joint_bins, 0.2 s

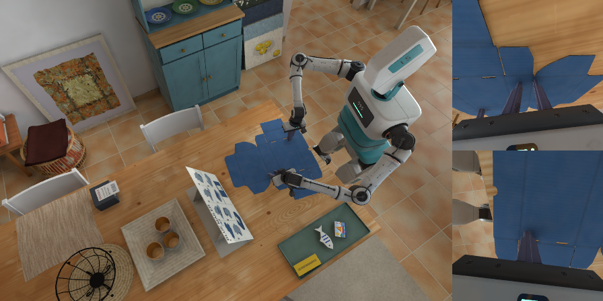R joints 92 30 -110 107 -94 71 -14, 402 -108 15, -1 0 -100, 100 3 -1, 0. L joints 56 31 -57 71 85 -69 130, 581 104 20, 14 -56 -82, 97 24 0, 29. Torso joints 305. Base. Camera 976 693 1429, -10 -49 -86, -97 22 -1

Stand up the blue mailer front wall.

127 126 129 123 129 128 134 0 137 112 129 97 133 122 105 59 128 128 128 128
